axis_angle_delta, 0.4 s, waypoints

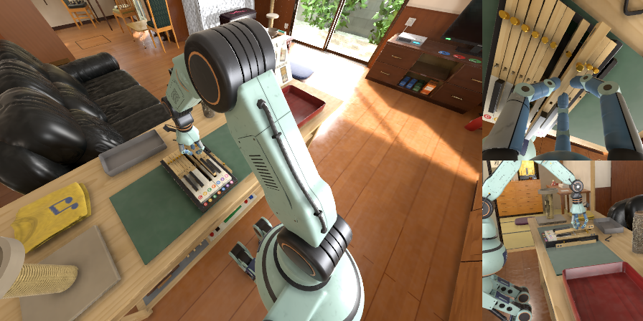R 508 -4 98, 5 2 -100, 1 -100 -2, 19, tips 0 -12 147, 17 11 145, -17 11 145. Base. Camera 28 160 673, 41 -40 -82, -70 -71 0

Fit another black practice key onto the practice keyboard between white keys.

position: 0.0 -0.1 -0.8; rotation: 0.98 -0.13 0.12 2.6; gripper: 0.4; thumb: 0.0 1.4 -0.8; index: -0.5 -1.0 -0.4; middle: 0.5 -1.0 -0.4
base: 0.0 0.0 0.0
